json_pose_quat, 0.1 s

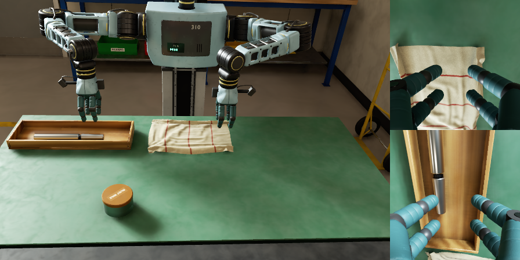R 437 -328 89, 13 2 -99, -99 -1 -13, 40, tips 19 -28 131, 19 28 131, -19 28 131, -19 -28 131. L 471 125 91, -1 0 -100, 100 0 -1, 31, tips 19 23 131, 19 -24 131, -19 -23 131, -19 23 131. Base. Camera 1448 -42 706, -83 6 -56, 4 100 4
{"right": {"position": [0.437, -0.328, 0.089], "rotation": [0.051, -0.709, 0.702, -0.041], "gripper": 0.040, "thumb": [0.019, -0.028, 0.131], "index": [0.019, 0.028, 0.131], "middle": [-0.019, 0.028, 0.131], "ring": [-0.019, -0.028, 0.131]}, "left": {"position": [0.471, 0.125, 0.091], "rotation": [0.002, -0.708, -0.706, 0.003], "gripper": 0.031, "thumb": [0.019, 0.023, 0.131], "index": [0.019, -0.024, 0.131], "middle": [-0.019, -0.023, 0.131], "ring": [-0.019, 0.023, 0.131]}, "base": [0.000, 0.000, 0.000]}

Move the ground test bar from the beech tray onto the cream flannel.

{"right": {"position": [0.457, -0.388, 0.083], "rotation": [0.057, -0.709, 0.701, -0.056], "gripper": 0.039, "ring": [-0.019, -0.029, 0.131]}, "left": {"position": [0.501, 0.125, 0.099], "rotation": [-0.001, -0.708, -0.706, 0.000], "thumb": [0.019, 0.024, 0.131]}}
